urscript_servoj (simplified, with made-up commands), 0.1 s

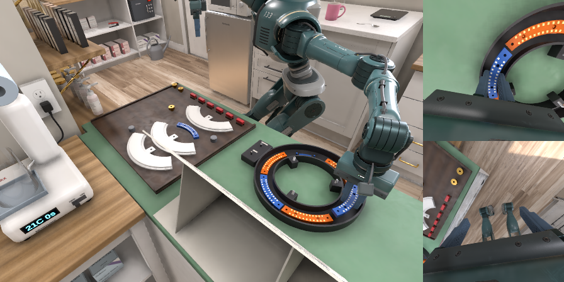R joints 119 18 -92 90 -62 97 -107, 415 -28 233, 0 0 -100, 0 -100 0, 110. L joints 95 119 -90 57 85 -92 -19, 45 785 38, -1 1 -100, 67 -74 -1, 20. Torso joints 303. Base. Camera 380 1133 559, 1 -76 -65, -100 4 -5
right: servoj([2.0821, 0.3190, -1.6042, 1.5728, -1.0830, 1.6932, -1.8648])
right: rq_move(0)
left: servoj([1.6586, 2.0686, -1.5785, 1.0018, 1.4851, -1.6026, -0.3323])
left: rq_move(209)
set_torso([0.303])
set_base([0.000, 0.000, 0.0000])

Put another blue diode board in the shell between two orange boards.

left: servoj([1.6783, 2.0710, -1.6230, 1.0019, 1.4927, -1.5736, -0.3323])
left: rq_move(232)
